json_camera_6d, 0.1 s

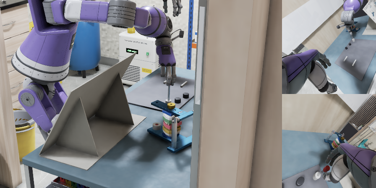R 111 -54 1809, 0 92 40, 12 39 -91, 27, tips 15 26 124, 24 68 125, 7 69 125, -10 40 66. L 141 -387 2151, 0 92 40, -58 -32 74, 58, tips 14 -10 124, 23 -83 126, 6 -83 125, -10 -40 66. Base. Camera 798, 0 -92 -40
{"right": {"position": [0.111, -0.054, 1.809], "rotation": [0.993, -0.047, 0.112, 0.121, 0.393, -0.912], "gripper": 0.027, "thumb": [0.015, 0.026, 0.124], "index": [0.024, 0.068, 0.125], "middle": [0.007, 0.069, 0.125], "ring": [-0.010, 0.040, 0.066]}, "left": {"position": [0.141, -0.387, 2.151], "rotation": [-0.812, 0.237, -0.534, -0.584, -0.324, 0.744], "gripper": 0.058, "thumb": [0.014, -0.010, 0.124], "index": [0.023, -0.083, 0.126], "middle": [0.006, -0.083, 0.125], "ring": [-0.010, -0.040, 0.066]}, "base": [0.000, 0.000, 0.000]}

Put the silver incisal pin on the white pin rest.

{"right": {"position": [0.111, -0.050, 1.811], "rotation": [0.993, -0.051, 0.110, 0.121, 0.393, -0.912], "gripper": 0.029, "thumb": [0.015, 0.025, 0.124], "index": [0.024, 0.068, 0.125], "middle": [0.007, 0.069, 0.125], "ring": [-0.010, 0.041, 0.066]}, "left": {"position": [0.141, -0.387, 2.151], "rotation": [-0.812, 0.237, -0.534, -0.584, -0.324, 0.745], "gripper": 0.059, "thumb": [0.014, -0.010, 0.124], "index": [0.023, -0.084, 0.126], "middle": [0.006, -0.083, 0.125], "ring": [-0.010, -0.040, 0.066]}, "base": [0.000, 0.000, 0.000]}
